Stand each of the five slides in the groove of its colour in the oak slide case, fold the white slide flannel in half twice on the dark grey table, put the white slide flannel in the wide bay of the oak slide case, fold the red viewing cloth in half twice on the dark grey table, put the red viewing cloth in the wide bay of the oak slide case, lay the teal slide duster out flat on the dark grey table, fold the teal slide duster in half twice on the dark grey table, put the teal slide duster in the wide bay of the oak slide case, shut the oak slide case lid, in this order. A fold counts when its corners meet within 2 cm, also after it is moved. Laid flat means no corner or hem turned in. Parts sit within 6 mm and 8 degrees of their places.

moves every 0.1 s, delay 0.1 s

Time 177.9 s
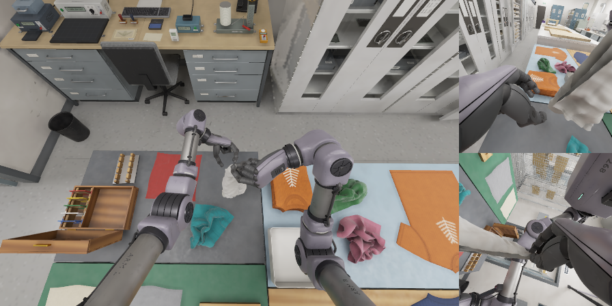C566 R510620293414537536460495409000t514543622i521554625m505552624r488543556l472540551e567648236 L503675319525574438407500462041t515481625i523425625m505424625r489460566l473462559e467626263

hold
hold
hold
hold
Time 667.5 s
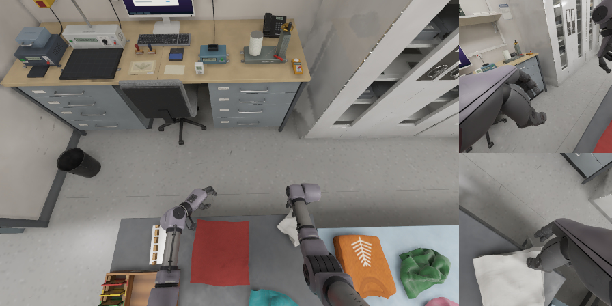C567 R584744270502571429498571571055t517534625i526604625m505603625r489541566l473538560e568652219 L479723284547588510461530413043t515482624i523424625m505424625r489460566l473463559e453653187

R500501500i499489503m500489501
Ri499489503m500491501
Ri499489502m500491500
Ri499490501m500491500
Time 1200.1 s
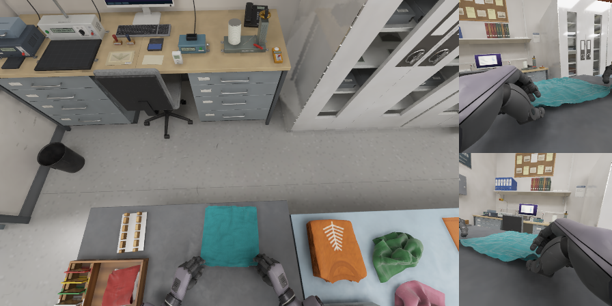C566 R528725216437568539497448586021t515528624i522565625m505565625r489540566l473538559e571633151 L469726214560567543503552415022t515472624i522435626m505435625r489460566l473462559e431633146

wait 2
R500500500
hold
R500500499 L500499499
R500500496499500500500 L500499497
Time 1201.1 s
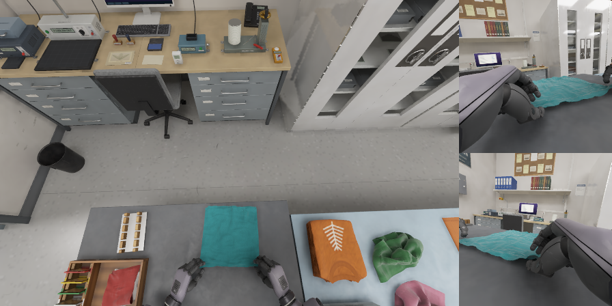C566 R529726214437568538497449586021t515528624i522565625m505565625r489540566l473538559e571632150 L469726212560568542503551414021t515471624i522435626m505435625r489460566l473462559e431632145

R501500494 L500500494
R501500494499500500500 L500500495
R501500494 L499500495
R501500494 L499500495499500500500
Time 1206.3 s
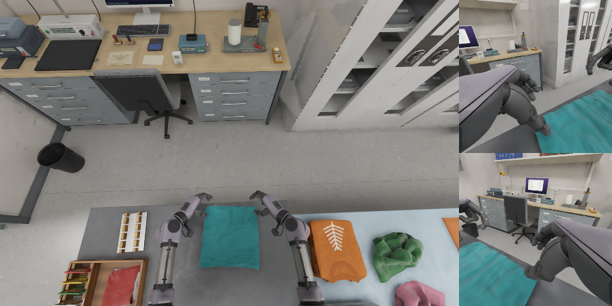C566 R528716278441580508480476595046t515516624i523578625m505577625r489540566l473538559e559649178 L473716278558580512487524404061t512504625i523420626m505434628r489460566l473462559e449650176

Lm500507498
Lm500505499
hold
hold
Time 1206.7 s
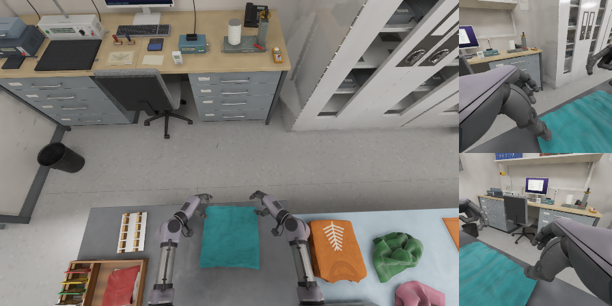C566 R528716278441580508480476595046t515516624i523578625m505577625r489540566l473538559e559649178 L473716278558580512487524404063t512509624i523420626m505442626r489460566l473462559e449650176

Rt498488500i500503500m500496501
Rt499494501
Rt499495501m500496501
Rt500496501m500496501
Rt499494501m500496501
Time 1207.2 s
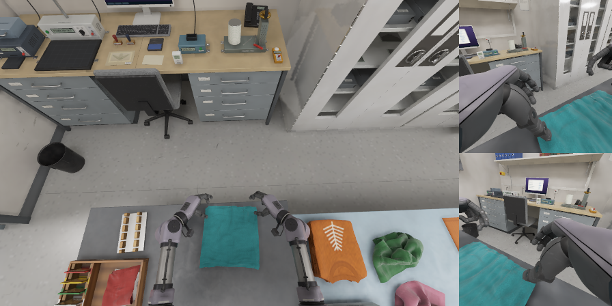C566 R528716278441580508480476595053t514509625i524580625m505574626r489540566l473538559e559649178 L473716278558580512487524404063t512509624i523420626m505443626r489460566l473462559e449650176

Rt499493500m500496501
Rt499492499m500495500
Rt499491498m500494499
Rt499492499m500494499
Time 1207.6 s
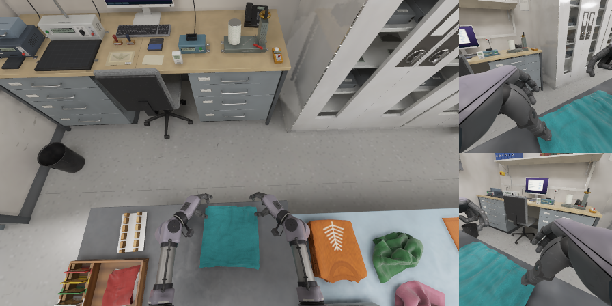C566 R528716278441580508480476595059t513501625i524580625m505568627r489540566l473538559e559649178 L473716278558580512487524404063t512509624i523420626m505443626r489460566l473462559e449650176

Rm500494499
Rt499496499m500494499
Rm500495499
hold
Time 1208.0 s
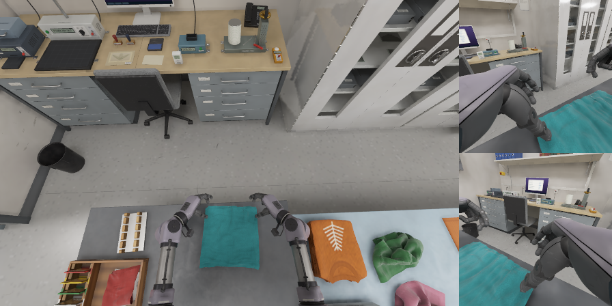C566 R528716278441580508480476595063t512492624i524580625m505560626r489540566l473538559e559649178 L473716278558580512487524404063t512509624i523420626m505443626r489460566l473462559e449650176

R500502502 L500503502
R499505504m500499500 L501505505
R499507506 L501506507
R499508505 L500507508
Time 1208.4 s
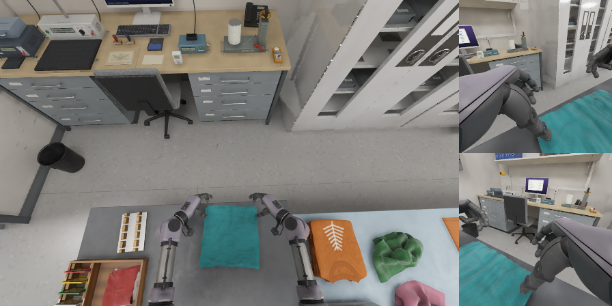C566 R528717279441580508480476595063t511491623i524580625m505557625r489540566l473538559e559649179 L473717279558580512487524404063t512509624i523420626m505443626r489460566l473462559e449650178

R499509505 L500508507
R498509506 L500508508
R499508505 L500507507
R499506504 L500506506
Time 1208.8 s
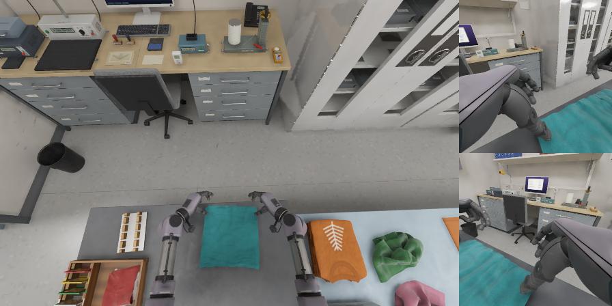C566 R527720281441580508480476595063t511491623i524580625m505557625r489540566l473538559e559650183 L474720282558580512487524404063t512509624i523420626m505443626r489460566l473462559e449651182

R500507503 L500507504
R500508502 L500509502
R500507501 L500508501
R500506501 L500505500
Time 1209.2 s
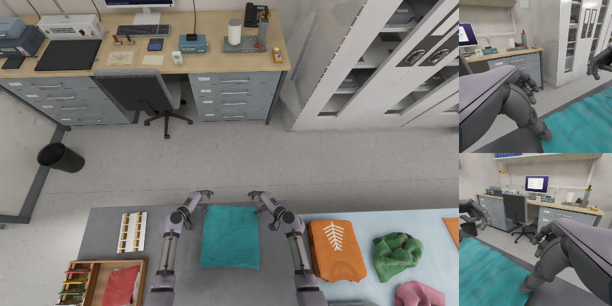C566 R527723282441580508480476595063t511491623i524580625m505557625r489540566l473538559e559651186 L474723284558580512487524404063t512509624i523420626m505443626r489460566l473462559e448652185

R500504501 L500503500
R500502500 L500502500
L500501500
hold
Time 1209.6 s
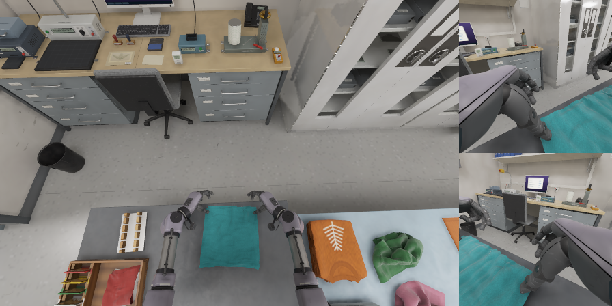C566 R527725283441580508480475595063t511491623i524580625m505557625r489540566l473538559e559651187 L474725284558580512487524404063t512510623i523420626m505443626r489460566l473462559e448652186

Lt500499501
Lt500498501
Lt500497501
R499501501 L500501500t499499500
R498502502 Lt499501500
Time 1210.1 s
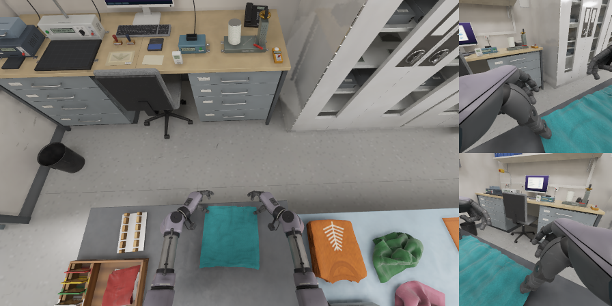C566 R527725283441580508480476595063t511491623i524580625m505557625r489540566l473538559e559651187 L474725284558580512487524404061t512508624i523420626m505443626r489460566l473462559e448652186

R498502503t500501500 L500502501t499502499
R499502503t500504501 L500502502t499503499
R499502505500500500500t500504501 L500501502t498503499
R499501506t499503501 L500501503t498503499
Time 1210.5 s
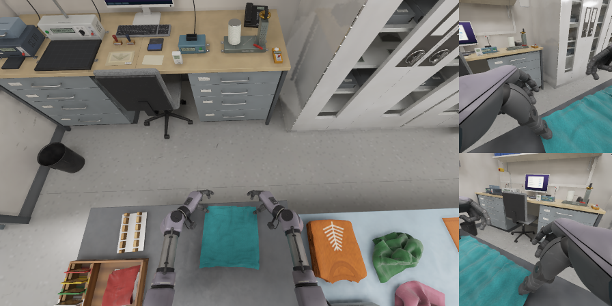C566 R527726284441581507480477595065t513488623i524580625m505557625r489540566l473538559e558652188 L474726285558580512487524404064t513510623i523420626m505443626r489460566l473462559e448652187

R499501508 L500501505t498502499
R499501508t498503501 L500501506t498499500
Lt498494502
R500500503 Lt498490503
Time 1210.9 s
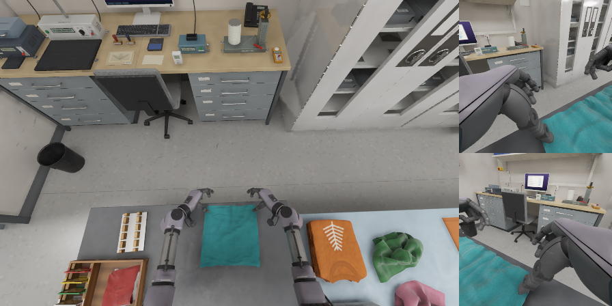C566 R526726287441581507480477595065t514489623i524580625m505557625r489540566l473538559e558652191 L474726286558580512487524404068t514514622i523420626m505443626r489460566l473462559e448652189

R500500501t498504501 Lt499487504
Rt498504501 Lt499487503
Rt498504501 Lt499491502
Lt498498500
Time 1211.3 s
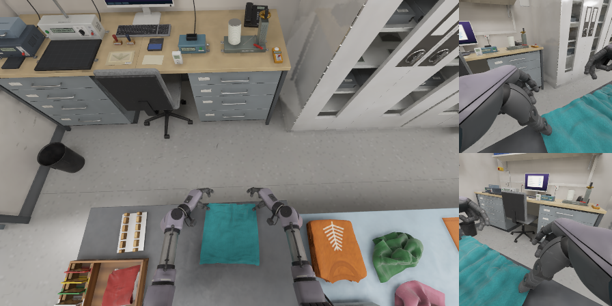C566 R526726287441581507480477595063t513491624i524580625m505557625r489540566l473538559e558652192 L474726287558580512487524404056t515503626i523420626m505443626r489460566l473462559e448652189

Lt497506498
Rt498502500 Lt496512496
R500500502t498501500 L500501501t496515495
R500501505t498500500 L499501502t496514495
R500501507t498503501 L498501503t497507498
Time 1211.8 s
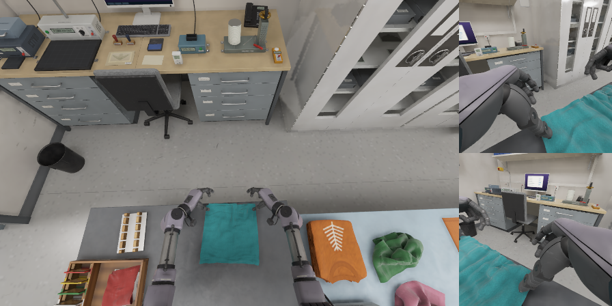C566 R526726287441581507480477595062t513491624i524580625m505557625r489540566l473538559e558652192 L474725287558580512487524404064t514510623i523420626m505443626r489460566l473462559e448652189

R501500508t498503500 L497501504t498498501
R501500508 L497501504
R500501509t498502500 L498500505
R500501509t498503501 L498500506t498493502
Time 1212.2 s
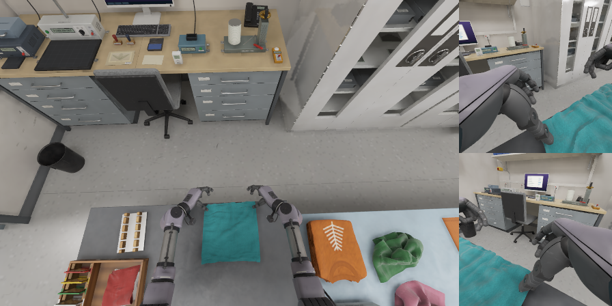C566 R527726290441581507480477595062t513492624i524580625m505557625r489540566l473538559e558652195 L473726288558580512487524404070t513516621i523420626m505443626r489460566l473462559e447652191

R500500507t498503501 L499500505
R500500506 L499500504
R500501505 L499501503
Rt499503500
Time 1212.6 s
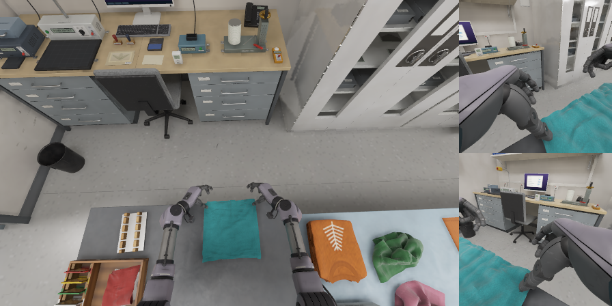C566 R527726293441581507480477595062t513492624i524580625m505557625r489540566l473538559e558653197 L472725290558580512487524404065t513511623i523420626m505443626r489460566l473462559e447653192

hold
Rt498503501
R500500500
Rt498503501 Lt498497501
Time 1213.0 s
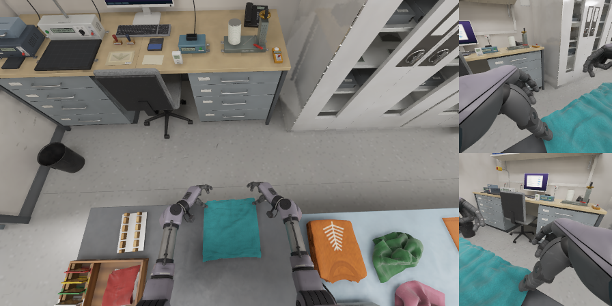C566 R527726294441581507480477595061t514492624i524580625m505557625r489540566l473538559e558653198 L472726291558580512487524404065t514511623i523420626m505443626r489460566l473462559e446653193

Rt498501500
Rt498498499 L500500502
Rt498495498 L500500504t498496501
Rt498497499 L500500505
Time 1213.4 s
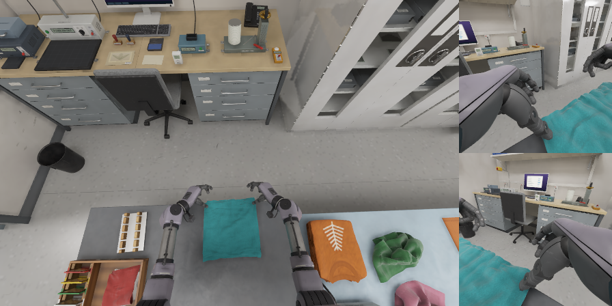C566 R527726294441581507480477595061t513493624i524580625m505557625r489540566l473538559e558653198 L472726291558580512487524404064t514510624i523420626m505443626r489460566l473462559e446653193

R500501500t499502501 L500500505
Rt499503501 Lt498498500
Rt499502500 Lt498499500
R500497500t498500499 L500498500
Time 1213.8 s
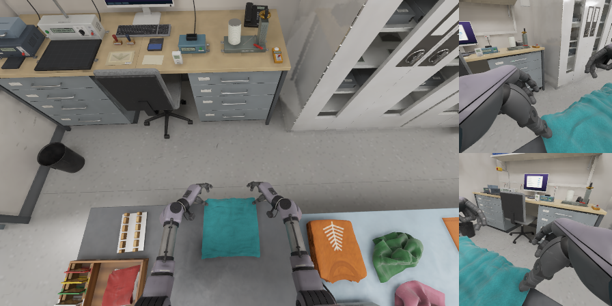C566 R527726294441581507480477595061t513492624i524580625m505557625r489540566l473538559e558653198 L472725293558580512487524404062t513508624i523420626m505443626r489460566l473462559e446653194

R501493500t498498499 L500494500500500500500t499497501
R503492501497500500500t499499500 L497493500497500499500t499500500
R507495501493501500500t500499500 L492495501492499499500t500502500
R508496503490502501500t500499500 L489497502490499499500
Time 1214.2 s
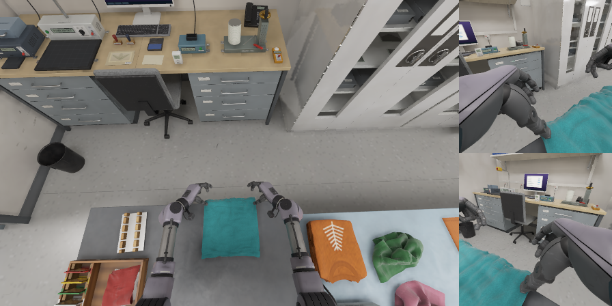C566 R528724294442581506480479595063t511491624i524580625m505557625r489540566l473538559e558653197 L471724292559580510487522403060t512507624i523420626m505443626r489460566l473462559e446653194

R509496502489503501500t500499500 L489497501489499498500
R510497502489503500500 L489498500489498498500
R510498501489502500500 L489498500489498498500
R510497502489502501500 L490498500489499498500
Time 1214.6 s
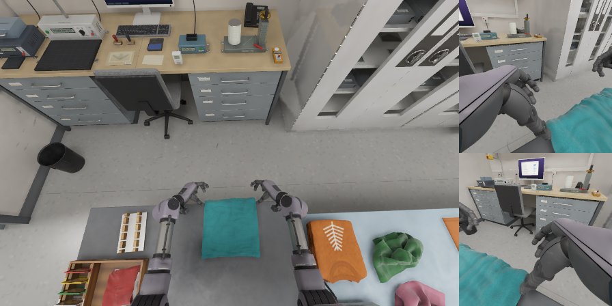C566 R531722294441580495483493598063t511490623i524580625m505557625r489540566l473538559e559653199 L466722292560580499489507401062t512509624i523420626m505443626r489460566l473462559e444653196

R509497502489502501500 L490499499489499498500
R509499500489502500500 L490499498489498498500
R509499498489502500500 L489499498489498498500
R509499498489502501500 L490499498489499498500
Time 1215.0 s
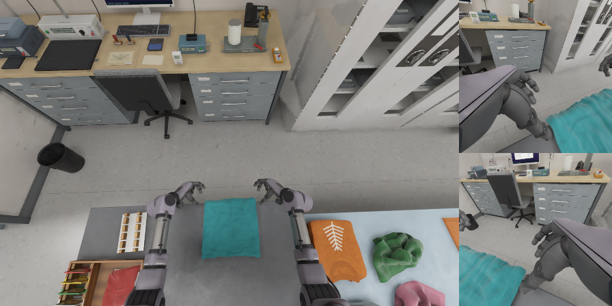C566 R535721294440578484486510599063t511490623i524580625m505557625r489540566l473538559e561653203 L462722291563576487492490401062t512509624i523420626m505443626r489460566l473462559e441653199

R510499497489502501500 L490499497489499498500
R508501498490502500500 L492501498490498499500
R505504499491502501500 L494504499491498499500
R504506501491502501500 L495506500491498498500
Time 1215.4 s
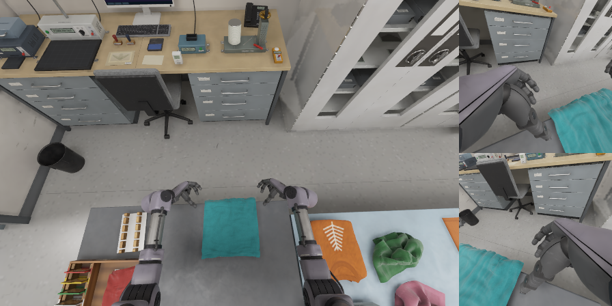C566 R539721293438574474490525596063t511490623i524580625m505557625r489540566l473538559e564652206 L458721290566572477494475403063t512509624i523420626m505443626r489460566l473462559e437653202

R505507501490502501500 L495506500490497498500
R505508501489503501500 L495507500489497498500
R505509500488503502500 L496509499489497498500
R505509501488503502500 L495509499488496498500
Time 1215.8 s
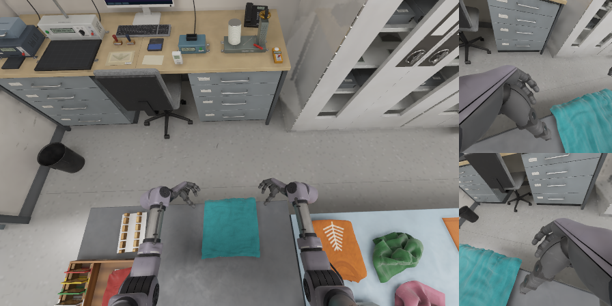C566 R541723293436568466492539592063t511490623i524580625m505557625r489540566l473538559e565652211 L456724289569566469496461408063t512509624i523420626m505443626r489460566l473462559e436652208

R505509501487503502500 L496509499487496497500
R504510499486503502500 L496511499486496497500
R503510499487503502500 L496511499487496498500
R504511498487503501500 L496511497487497498500
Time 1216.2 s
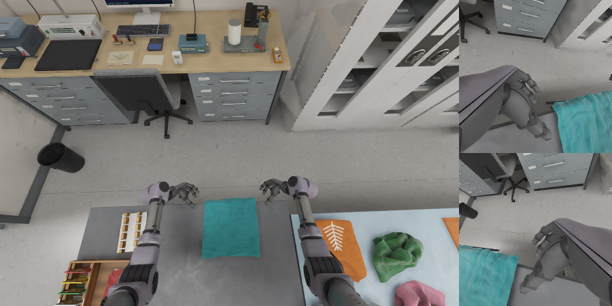C566 R543727292432558456495556583063t511490623i524580625m505557625r489540566l473538559e566651220 L455728289574556462500444417063t512509624i523420626m505443626r489460566l473462559e434651215

R504511497487503501500 L497511496487497498500
R503511497488503501500 L498510497488497498500
R502511497489503501500 L498510497489497498500
R501511497491502501500 L498511497491497498500
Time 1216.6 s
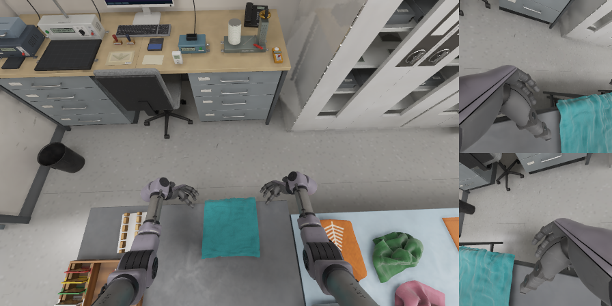C566 R544731291428547449497571570063t511490623i524580625m505557625r489540566l473538559e566648230 L454732287578545456501429429063t512509624i523420626m505443626r489460566l473462559e433649224

R500510498492502501500 L499511498492497499500
R500509498495501501500 L501509498494498499500
R500508497498500500500 L502507498
R499507497 L501507498
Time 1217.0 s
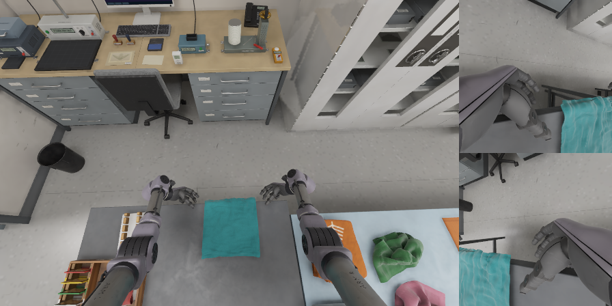C566 R544736290425540446497579562063t511490623i524580625m505557625r489540566l473538559e566644240 L453736286581538454502421439063t512509624i523420626m505443626r489460566l473462559e433645234

R498506497 L501507498
R499504499
hold
L500501500
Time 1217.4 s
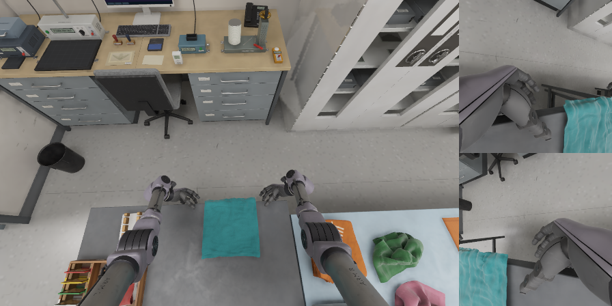C566 R544738289426540446497579561063t511490623i524580625m505557625r489540566l473538559e565643243 L454738285581537454502421439063t512509624i523420626m505443626r489460566l473462559e433644237

hold
hold
hold
R500500500
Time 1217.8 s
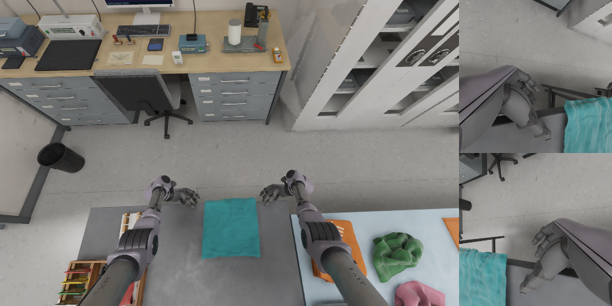C566 R544738289426540446498579562063t511490623i524580625m505557625r489540566l473538559e565643243 L454739285581537454502421439063t512509624i523420626m505443626r489460566l473462559e433643238

L501499500
L504498500
L508497500
L512496499
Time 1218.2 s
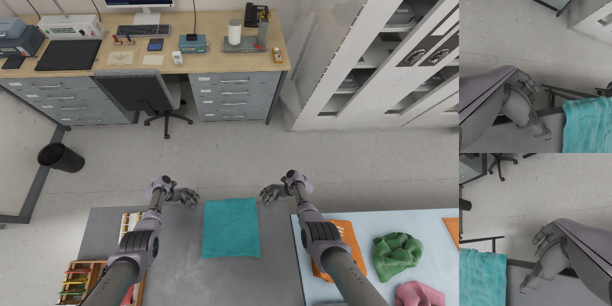C566 R544738289426540446498579562063t511490623i524580625m505557625r489540566l473538559e565643243 L455738285581538454502421439063t512509624i523420626m505443626r489460566l473462559e434644237

L514496499
L515496500
L515496500
L516498500
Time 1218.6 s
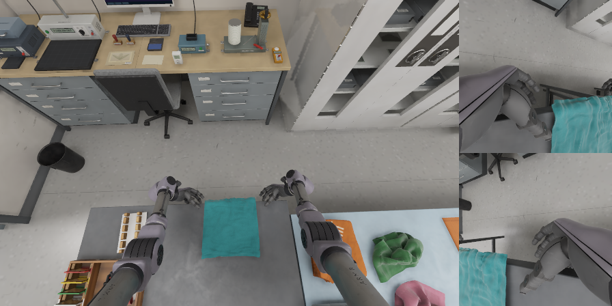C566 R544738289426540446498579562063t511490623i524580625m505557625r489540566l473538559e565643243 L461736285581538454502421439063t512509624i523420626m505443626r489460566l473462559e437647232

L517499499
L517499500
L516499500
L515499500
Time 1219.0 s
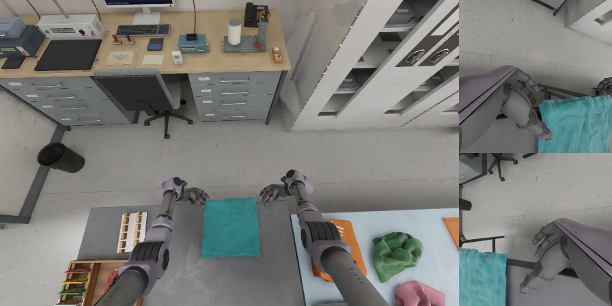C566 R544738289426540446498579562063t511490623i524580625m505557625r489540566l473538559e565643243 L468736285581537454502421439063t512509624i523420626m505443626r489460566l473462559e441648229

L513499500
L512500500
L509499500
L505496500501500500500
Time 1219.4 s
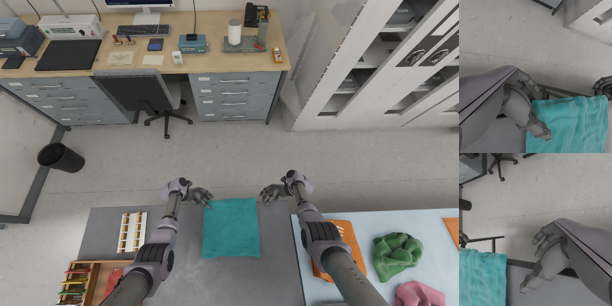C566 R544738289426540446498579562063t511490623i524580625m505557625r489540566l473538559e565643243 L473736285581537454502421439063t512509624i523420626m505443626r489460566l473462559e445648228

L502494500502500501500
L500492500503500500500
L500491499503500500500
L499490499503500500500
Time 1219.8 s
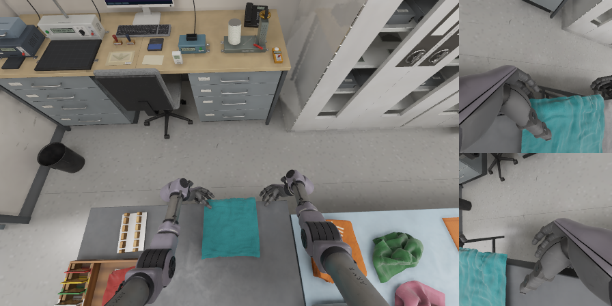C566 R544738289426540446498579562063t511490623i524580625m505557625r489540566l473538559e565643243 L474733285580539455502423437063t512509624i523420626m505443626r489460566l473462559e446649224

L500490499503500500500
L500492499503500500500
L500493500
L500494500501500500500
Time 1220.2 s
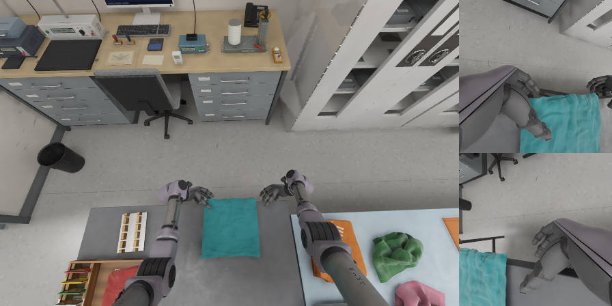C566 R544738289426540446498579562063t511490623i524580625m505557625r489540566l473538559e565643243 L474729285580542457503426433063t512509624i523420626m505443626r489460566l473462559e446651218

L500496501
L501498500501500499500
hold
hold
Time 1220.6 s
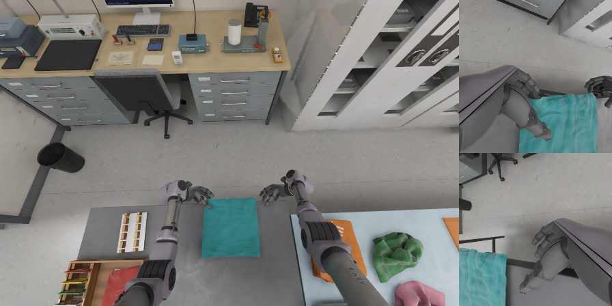C566 R544738289426540446498579562063t511490623i524580625m505557625r489540566l473538559e565643243 L474727285580542458502427432063t512509624i523420626m505443626r489460566l473462559e447651217

L497501499
L496501499
L495501499
L495501499
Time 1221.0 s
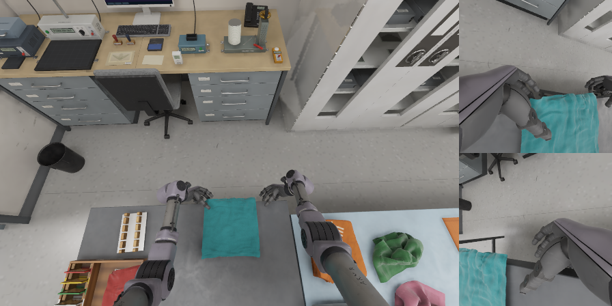C566 R544738289426540446498579562063t511490623i524580625m505557625r489540566l473538559e565643243 L473728285580542458502427432063t512509624i523420626m505443626r489460566l473462559e446651217

L494500500
L494500500
L496500500
hold
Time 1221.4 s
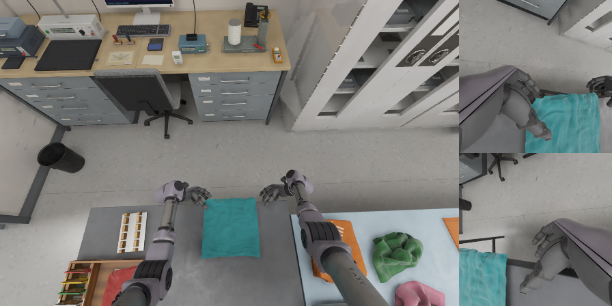C566 R544738289426540446498579562063t511490623i524580625m505557625r489540566l473538559e565643243 L471728285580542458502427432063t512509624i523420626m505443626r489460566l473462559e444651217

hold
L500504501
L500508502
L500510504502502501500
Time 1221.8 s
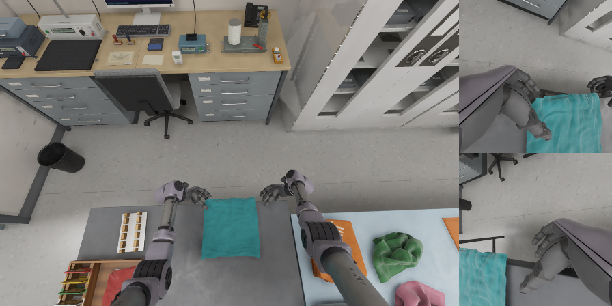C566 R544738289426540446498579562063t511490623i524580625m505557625r489540566l473538559e565643243 L471729285580542458502427432063t512509624i523420626m505443626r489460566l473462559e444651217

L500510506505503502500
L501509509507504503500
L501507511508506503500
L502503513509507503500
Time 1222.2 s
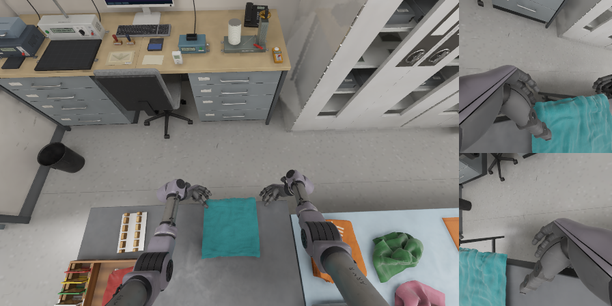C566 R544738288426540446498579562063t511490623i524580625m505557625r489540566l473538559e565643243 L471733288577547457500432426063t512509624i523420626m505443626r489460566l473462559e444650222

L503499515510507504500
L503499512509506504500
L503501510508505503500
L502502506506504502500
